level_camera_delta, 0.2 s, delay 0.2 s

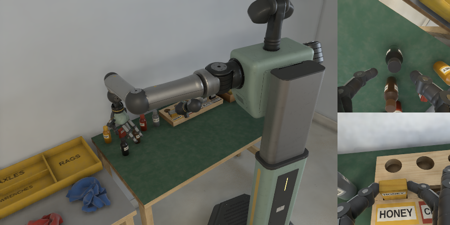R -25 1009 1483, -47 57 67, 82 2 57, 39, tips 0 -30 145, 23 84 143, 0 27 146, -23 77 146. L -293 946 1199, -1 100 0, -87 0 49, 51, tips 0 35 145, 23 -101 131, 0 -33 147, -23 -103 129. Base. Camera 1083, -3 57 82, 100 6 0

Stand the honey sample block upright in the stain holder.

R500507500500500500485t500516496i500505496m500478493r500500500 L500500500500500500501t500500501i500498497m500500500r500500500 B500500500
